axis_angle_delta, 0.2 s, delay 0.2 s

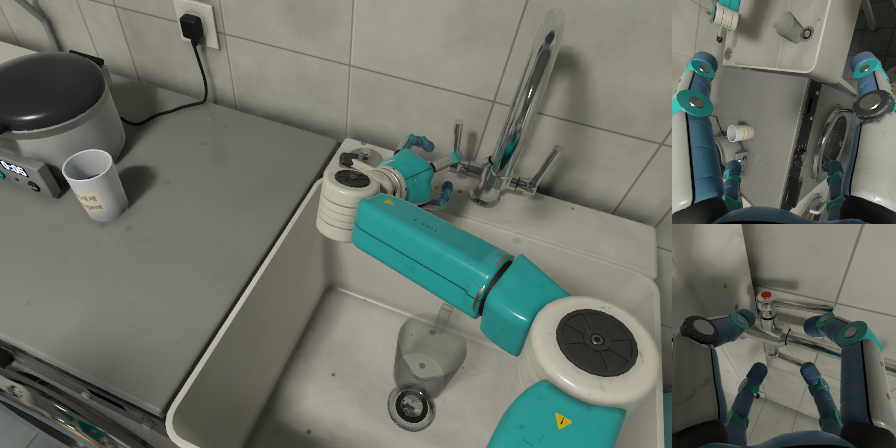R 564 -638 415, 39 -86 -33, -45 -49 75, 58, tips 0 -40 124, 31 0 123, 0 31 123, -31 0 123. L 327 30 654, 18 -72 -67, -98 -12 -13, 126, tips 0 73 123, 73 0 123, 0 -73 123, -73 0 123. Camera 136 -287 899, 59 -26 -76, -38 -93 3

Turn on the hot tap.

right position: 1.8 -1.5 1.5; rotation: -0.86 -0.48 -0.20 5.7; gripper: 2.3; thumb: 0.0 1.6 -0.3; index: -1.5 0.0 -0.5; middle: 0.0 -1.5 -0.5; ring: 1.5 0.0 -0.5
left position: 0.0 0.0 0.0
